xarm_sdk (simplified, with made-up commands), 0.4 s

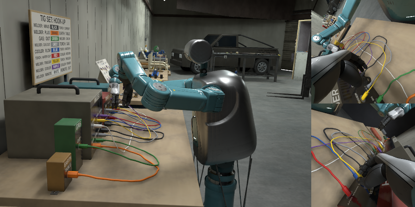R 619 -192 925, 9 2 -100, -14 99 0, 6, tips 16 36 124, 24 56 125, 5 58 125. L 510 147 1021, 18 19 -97, 8 98 21, 26, tips 15 -26 124, 24 -68 125, 7 -68 125. Base. Camera 314 1554 1324, 3 -98 -21, -100 -4 3
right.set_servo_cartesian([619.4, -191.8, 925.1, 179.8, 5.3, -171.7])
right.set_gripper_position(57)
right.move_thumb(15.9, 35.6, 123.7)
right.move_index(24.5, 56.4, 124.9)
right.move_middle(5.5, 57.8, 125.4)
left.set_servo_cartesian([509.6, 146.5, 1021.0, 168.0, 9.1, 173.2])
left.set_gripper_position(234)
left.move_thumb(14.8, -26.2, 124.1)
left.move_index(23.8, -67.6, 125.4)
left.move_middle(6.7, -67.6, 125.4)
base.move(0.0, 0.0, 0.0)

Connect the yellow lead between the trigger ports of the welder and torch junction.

right.set_servo_cartesian([629.6, -193.6, 925.2, 179.8, 5.5, -171.8])
right.set_gripper_position(0)
right.move_thumb(17.9, 59.1, 114.2)
right.move_index(21.5, 44.3, 120.8)
right.move_middle(5.1, 44.6, 119.0)
left.set_servo_cartesian([509.9, 146.6, 1020.6, 168.0, 9.1, 173.2])
left.set_gripper_position(233)
left.move_thumb(14.9, -25.9, 124.2)
left.move_index(23.8, -67.9, 125.4)
left.move_middle(6.7, -67.7, 125.4)
